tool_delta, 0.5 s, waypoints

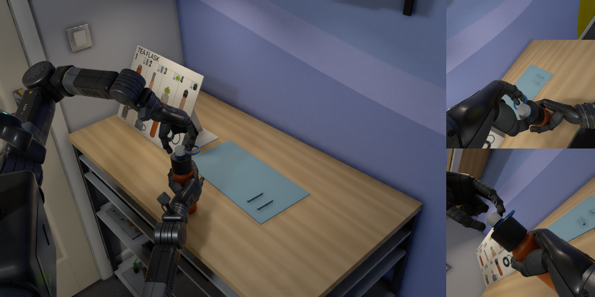R -186 785 1025, -46 -2 89, 88 -12 46, 25, tips 25 39 122, 20 100 125, 3 59 122, -15 65 123, -31 111 98. L -163 676 995, -2 100 0, -95 -2 -31, 37, tips 15 -21 124, 24 -73 126, 6 -73 125, -10 -41 65, -21 -39 58. Base. Camera 900, -4 57 82, 100 6 0

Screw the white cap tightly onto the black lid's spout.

R500500500500500500485t498530487i501496501m501492497r501492498l500500500 L500498501499501374501t500501500i500500500m500500500r500501501l500500501 B500500500
